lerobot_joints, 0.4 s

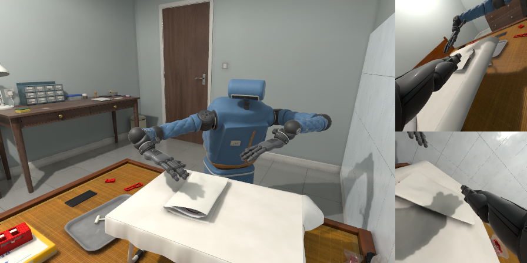R joints 79 75 -31 71 -66 69 131, 681 -538 314, 25 19 -95, 77 55 31, 27, tips 58 103 74, 33 140 101, 6 153 101, -22 144 97. L joints 124 15 -89 86 107 -40 -13, 638 -127 321, 4 -27 -96, -16 95 -28, 28, tips 58 -103 74, 33 -143 97, 6 -153 102, -22 -144 97. Torso joints 20. Camera 1436 -622 732, -93 24 -28, 25 97 1
{"right_j1.pos": 79.5, "right_j2.pos": 74.9, "right_j3.pos": -30.6, "right_j4.pos": 70.7, "right_j5.pos": -66.4, "right_j6.pos": 69.2, "right_j7.pos": 131.4, "right_grip.pos": 28, "right_thumb_x.pos": 57.8, "right_thumb_y.pos": 103.1, "right_thumb_z.pos": 73.9, "right_index_x.pos": 32.9, "right_index_y.pos": 139.5, "right_index_z.pos": 100.6, "right_middle_x.pos": 5.6, "right_middle_y.pos": 153.0, "right_middle_z.pos": 101.3, "right_ring_x.pos": -21.8, "right_ring_y.pos": 143.7, "right_ring_z.pos": 96.8, "left_j1.pos": 123.8, "left_j2.pos": 14.6, "left_j3.pos": -89.3, "left_j4.pos": 86.4, "left_j5.pos": 107.2, "left_j6.pos": -40.4, "left_j7.pos": -13.5, "left_grip.pos": 29, "left_thumb_x.pos": 58.0, "left_thumb_y.pos": -103.2, "left_thumb_z.pos": 73.8, "left_index_x.pos": 33.3, "left_index_y.pos": -142.6, "left_index_z.pos": 96.6, "left_middle_x.pos": 5.6, "left_middle_y.pos": -153.2, "left_middle_z.pos": 101.7, "left_ring_x.pos": -21.8, "left_ring_y.pos": -144.0, "left_ring_z.pos": 97.2, "t1.pos": 20.2}

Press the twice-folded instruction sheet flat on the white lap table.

{"right_j1.pos": 89.7, "right_j2.pos": 60.9, "right_j3.pos": -36.8, "right_j4.pos": 61.3, "right_j5.pos": -79.9, "right_j6.pos": 71.0, "right_j7.pos": 133.2, "right_grip.pos": 27, "right_thumb_x.pos": 57.8, "right_thumb_y.pos": 103.1, "right_thumb_z.pos": 73.9, "right_index_x.pos": 33.3, "right_index_y.pos": 140.7, "right_index_z.pos": 98.5, "right_middle_x.pos": 5.6, "right_middle_y.pos": 152.7, "right_middle_z.pos": 101.5, "right_ring_x.pos": -21.8, "right_ring_y.pos": 143.6, "right_ring_z.pos": 96.9, "left_j1.pos": 123.8, "left_j2.pos": 14.6, "left_j3.pos": -89.3, "left_j4.pos": 86.5, "left_j5.pos": 107.2, "left_j6.pos": -40.4, "left_j7.pos": -13.4, "left_grip.pos": 29, "left_thumb_x.pos": 57.7, "left_thumb_y.pos": -103.3, "left_thumb_z.pos": 73.7, "left_index_x.pos": 33.2, "left_index_y.pos": -142.1, "left_index_z.pos": 96.4, "left_middle_x.pos": 5.6, "left_middle_y.pos": -152.4, "left_middle_z.pos": 102.5, "left_ring_x.pos": -21.7, "left_ring_y.pos": -144.0, "left_ring_z.pos": 97.1, "t1.pos": 20.3}
